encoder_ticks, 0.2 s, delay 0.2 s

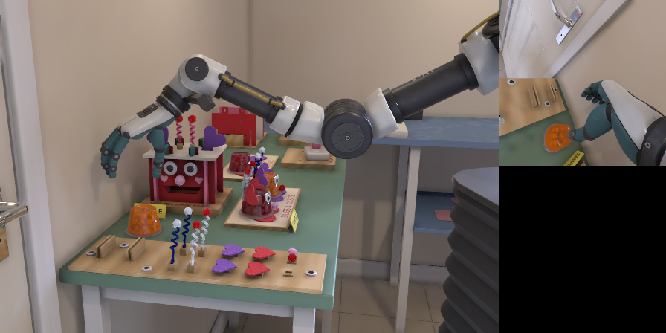R joints 55 17 62 29 -73 -32, 698 -347 143, 19 -6 -98, 91 38 16, 76, tips 15 2 125, 21 92 125, 4 93 125, -13 93 122, -27 91 109. Torso joints 360. Base. Camera 617 697 434, -14 -95 -27, -99 14 0
2668,2241,2756,2374,1223,1687,76,15,2,125,21,92,125,4,93,125,-13,93,122,-27,91,109,360,0,0,2048

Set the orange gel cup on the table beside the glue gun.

2667,2260,2664,2396,1239,1383,76,15,1,125,21,92,125,4,93,125,-13,92,122,-28,93,108,360,0,0,2048
